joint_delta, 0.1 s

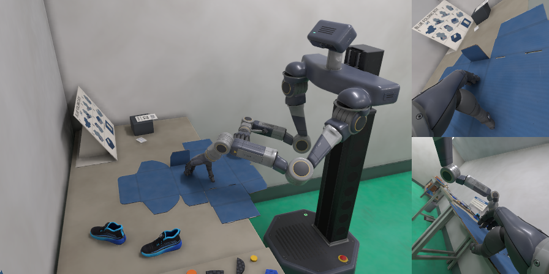R joints 80 -14 -48 109 77 -94 -85, 398 -91 6, 43 63 -64, 27 58 76, 49, tips 16 14 124, 21 78 125, 4 78 125, -12 78 122, -27 80 109. L joints 14 63 -57 60 61 -64 -18, 632 15 -6, 3 -3 -100, -64 77 -4, 96, tips 15 12 122, 21 -106 124, 4 -106 125, -13 -107 122, -28 -104 102. Torso joints 471. Base. Camera 943 1203 816, -24 -86 -46, -96 28 -2

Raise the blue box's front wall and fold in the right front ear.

R475638414521536569634498t498502500i500500500r500500500l500500500 L501491497494499505494500t501502499i500500500m500499500 B500500500
